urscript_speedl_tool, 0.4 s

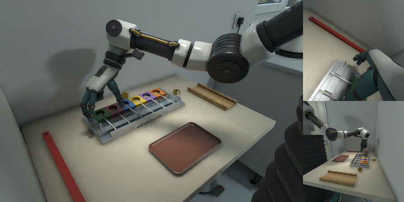R -135 352 504, 10 99 -13, -75 -1 -66, 96, tips 17 -10 124, 22 103 125, 5 99 125, -10 40 66, -21 39 59. Base. Camera 425, 1 53 85, 100 -2 0

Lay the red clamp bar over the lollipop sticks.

speedl(in_tool([0.006, 0.008, -0.011, 0.01, 0.00, 0.00]), a=5)
rq_move(18)
set_thumb([0.000, 0.028, 0.002])
set_index([0.001, -0.021, 0.002])
set_middle([0.000, -0.015, 0.001])
set_ring([0.000, 0.000, 0.000])
set_little([0.000, 0.000, 0.000])
set_base([0.000, 0.000, 0.000])
